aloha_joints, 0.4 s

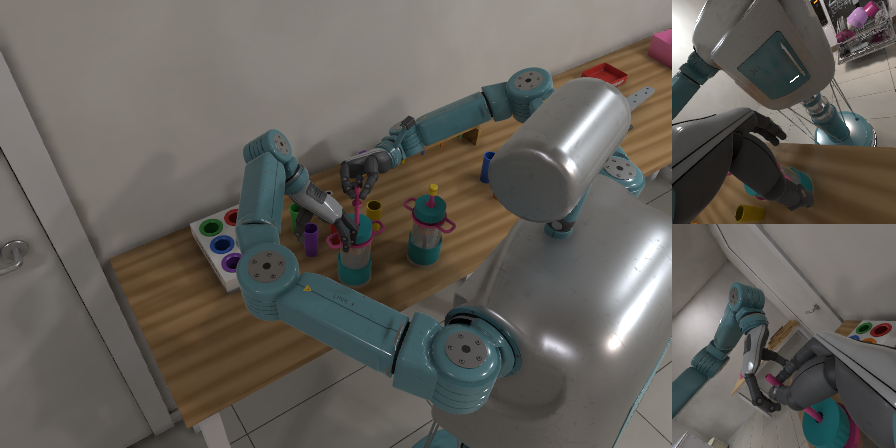R joints 100 40 -115 91 22 44 152, 460 -19 1120, -61 79 -4, 79 61 -6, 0, tips 15 36 124, 16 56 125, 7 45 63. L joints 98 19 -84 68 126 -103 -97, 457 86 1067, -1 0 -100, 89 47 -1, 80, tips 15 1 125, 21 -94 125, 4 -95 125. Torso joints 324. Base. Camera -84 649 1917, 47 -52 -72, -75 -67 -1
[1.705, 0.332, -1.471, 1.190, 2.201, -1.797, -1.687, 0.83, 0.015, 0.001, 0.125, 0.021, -0.094, 0.125, 0.004, -0.095, 0.125, 1.740, 0.701, -2.004, 1.584, 0.379, 0.771, 2.652, 0.00, 0.015, 0.036, 0.124, 0.016, 0.056, 0.125, 0.007, 0.045, 0.063, 0.324, 0.000, 0.000, 0.000]

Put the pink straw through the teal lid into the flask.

[1.705, 0.333, -1.471, 1.191, 2.201, -1.797, -1.687, 0.84, 0.016, 0.001, 0.125, 0.021, -0.094, 0.125, 0.004, -0.095, 0.125, 1.616, 0.669, -1.989, 1.507, 0.372, 0.805, 2.559, 0.00, 0.017, 0.043, 0.122, 0.017, 0.048, 0.123, 0.007, 0.045, 0.062, 0.324, 0.000, 0.000, 0.000]
